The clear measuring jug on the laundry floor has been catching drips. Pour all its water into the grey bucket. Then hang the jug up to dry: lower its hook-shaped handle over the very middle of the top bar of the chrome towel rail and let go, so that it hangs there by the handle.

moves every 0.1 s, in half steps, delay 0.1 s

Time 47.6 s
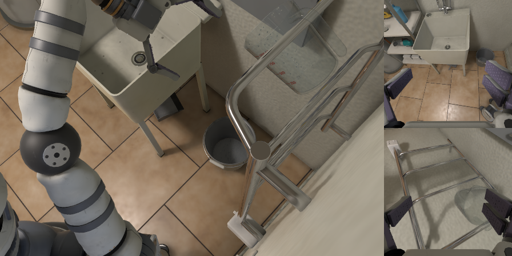C567 R489630340570570487557455569120e432624292 L342657333536565567579518441120e272660272

hold
hold
hold
hold
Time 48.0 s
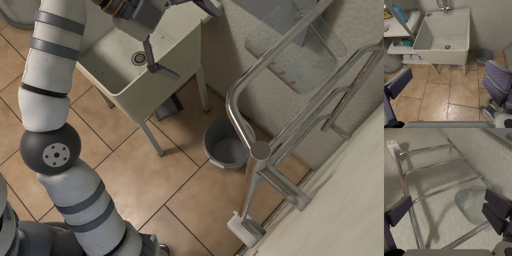C567 R489630340570570487557455569120e432624292 L342657333536565567579518441120e272660272

hold
hold
hold
hold
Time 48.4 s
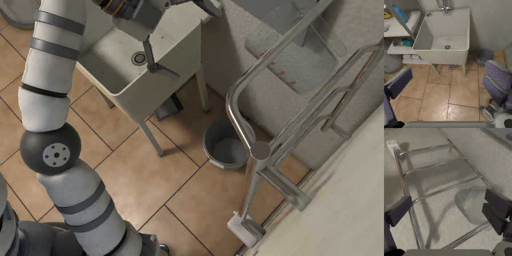C567 R489630340570570487557455569120e432624292 L342657333536565567579518441120e272660272

hold
hold
hold
hold
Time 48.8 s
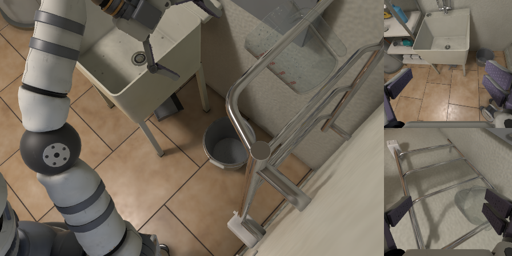C567 R489630340570570487557455569120e432624292 L342657333536565567579518441120e272660272

hold
hold
hold
hold
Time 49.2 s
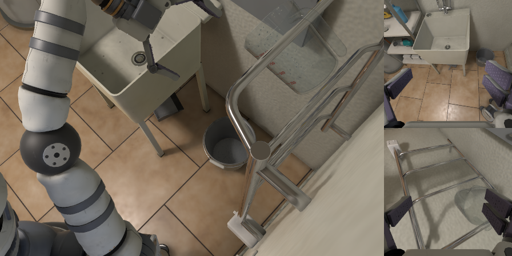C567 R489630340570570487557455569120e432624292 L342657333536565567579518441120e272660272

hold
hold
hold
hold
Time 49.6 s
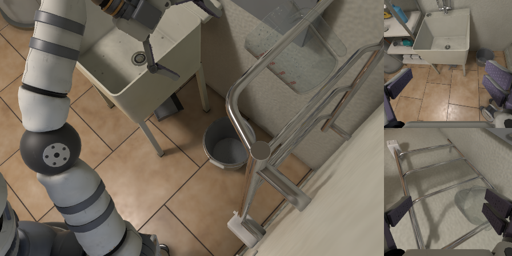C567 R489630340570570487557455569120e432624292 L342657333536565567579518441120e272660272

hold
hold
hold
hold
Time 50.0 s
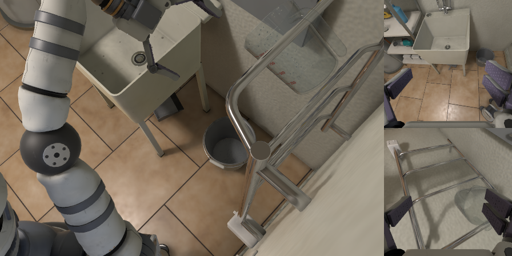C567 R489630340570570487557455569120e432624292 L342657333536565567579518441120e272660272

hold
hold
hold
hold
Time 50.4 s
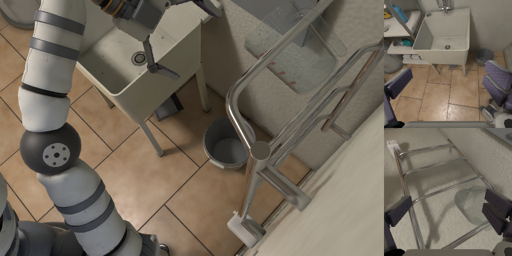C567 R489630340570570487557455569120e432624292 L342657333536565567579518441120e272660272

hold
hold
hold
hold
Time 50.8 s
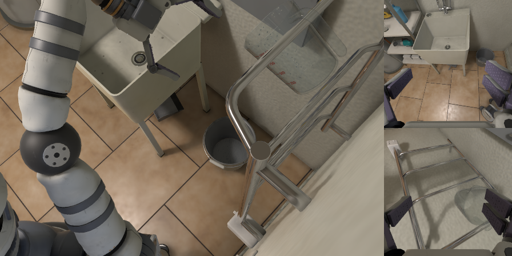C567 R489630340570570487557455569120e432624292 L342657333536565567579518441120e272660272

hold
hold
hold
hold
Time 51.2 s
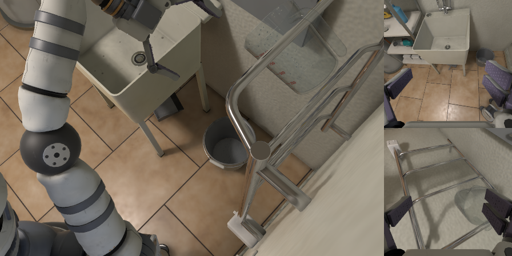C567 R489630340570570487557455569120e432624292 L342657333536565567579518441120e272660272

hold
hold
hold
hold
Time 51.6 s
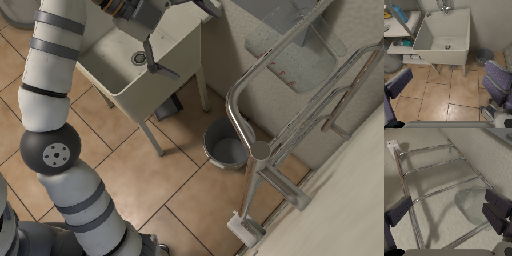C567 R489630340570570487557455569120e432624292 L342657333536565567579518441120e272660272

done
